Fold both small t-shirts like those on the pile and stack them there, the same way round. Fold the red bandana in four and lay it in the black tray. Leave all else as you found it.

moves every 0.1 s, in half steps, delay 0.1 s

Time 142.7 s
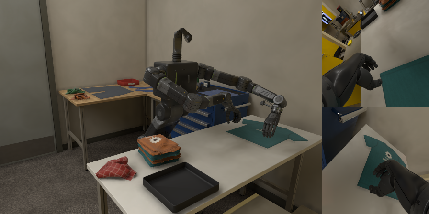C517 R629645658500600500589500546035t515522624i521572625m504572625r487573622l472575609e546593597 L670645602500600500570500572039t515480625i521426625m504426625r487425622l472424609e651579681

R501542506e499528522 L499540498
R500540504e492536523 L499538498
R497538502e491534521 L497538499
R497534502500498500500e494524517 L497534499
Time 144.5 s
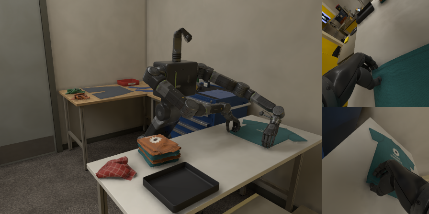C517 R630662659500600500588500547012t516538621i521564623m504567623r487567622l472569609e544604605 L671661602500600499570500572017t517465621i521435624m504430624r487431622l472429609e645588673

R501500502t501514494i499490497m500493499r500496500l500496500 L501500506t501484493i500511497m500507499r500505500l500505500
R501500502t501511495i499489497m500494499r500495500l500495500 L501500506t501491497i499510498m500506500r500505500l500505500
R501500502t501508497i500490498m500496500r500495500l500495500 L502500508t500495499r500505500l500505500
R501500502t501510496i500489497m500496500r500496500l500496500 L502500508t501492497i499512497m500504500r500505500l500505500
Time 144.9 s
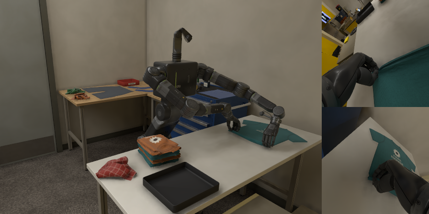C517 R631662660500600500588500547000t517548618i520560623m504560622r487563622l472565609e544604605 L671662603500600499570501572000t517451617i521440623m504439622r487436622l472434609e645588673

R503500501t501509497i500490497r500497500l500497500 L502500508t500496499i500510497r500505500l500505500
R504502502t501511495i500488496m501496499r500497500l500497500 L501502506t501494498i500511497m500503500
R504502502t501510496i500489497l500497500 L503502505t500495499i500510497r500503500l500503500
R501502502t502516492i499486495m500494498r500498500 L503502505t501487494i499514495m501504499
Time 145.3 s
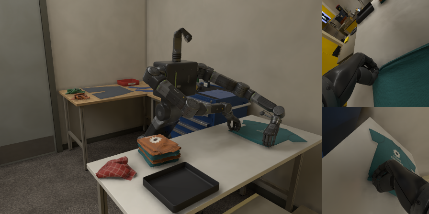C517 R632661660500600500588500547000t517547619i521559624m504558623r487558622l472560609e545604607 L672661604500600499570501572000t517452618i521441624m504442623r487442622l472440609e645588673

R501502502t502517492i499486495m500494498r500498500 L504502507m501504499r500502500l500502500
R503502501t502519491i499485494m500494498l500498500 L502502508t502484492i499516494m500506499r500502500
R503502501t503519490i500484494m501493498r500498500e508492502 L503502510t502483491i500517493m500506498l501502500
Rt503520490l500498500e507490500 Lt502483491i500518493m500506498r500502500
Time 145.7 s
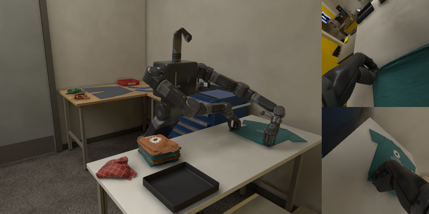C517 R633661661500600500588500547000t516548620i520558624m504557624r487556622l472558609e546603607 L673661604500600499570501572000t517451619i520441625m504443624r487444622l472442609e645588674

Rt502519490r500498500 Lt502484492i499517494r500502500l500502500
Rt502517491r500498500l500498500 L499502503t501487494i498515495l500502500
R497504499t501514493i498487495 Lt501489495i498513495r500502500l500502500
Rt502519490i498485494m500492497 Lt502483491i498517493m501507497l500502500
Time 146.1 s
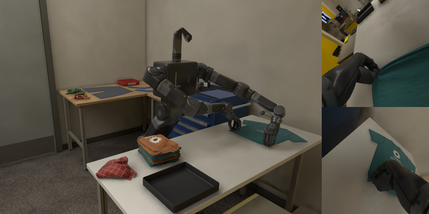C517 R633661661500600500588500547000t517548620i522557624m505556624r487554622l472555609e546602607 L673661605500600499570501572000t517451620i522443625m504444624r487446622l472445609e645588674

Rt502520489i498484494 Lt502481489i498518492
Rt503521488i498484493r500499500 Lt502480489m500507497
Ri498483493m500492496l500499500 Lr500501500
Rt503522488 Lt502480489m500508497
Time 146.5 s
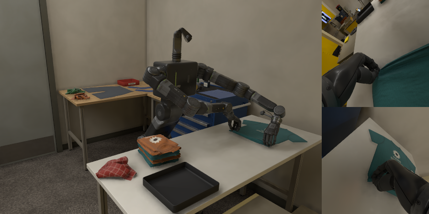C517 R633661661500600500588500547000t516548620i521556625m504556625r487553622l472555609e546602607 L673661605500600499570501572000t517450620i523444625m504445624r487448622l472446609e645588674

Rm500492496 Li496518492l500501500
Rm501491496r500499500 Lt502480488r500501499
Rm501491496 Li499519492m501507497
Rl501499500 Lr500501500
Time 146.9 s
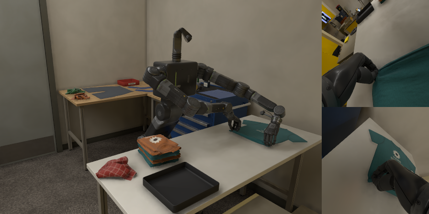C517 R633661661500600500588500547000t516548620i521555625m504556625r487552622l472554609e546602607 L673661605500600499570501572000t515450620i519443625m503446624r487449621l472447609e645588674

Rt503522488 Lt504480489
Lt502480489m501507497l500501500
Li493513494r500501500
Ri498483493 Lt503489493
